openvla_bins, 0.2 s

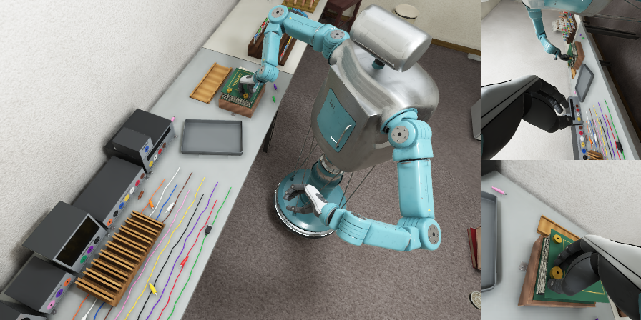R 27 -324 1399, -5 55 83, -68 -63 37, 28, tips 15 25 125, 24 68 126, 6 68 126. L 157 135 894, -71 28 64, 4 93 -36, 15, tips 15 -32 125, 24 -62 125, 6 -62 126. Base. Camera 1110, 5 -55 -83

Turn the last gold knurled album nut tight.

129 128 128 132 86 62 74 128 128 128 128 128 128 128 128 128 128 128 128 128 128 128 41 128 128 128 128 128 128 128 128 128 128 128 128
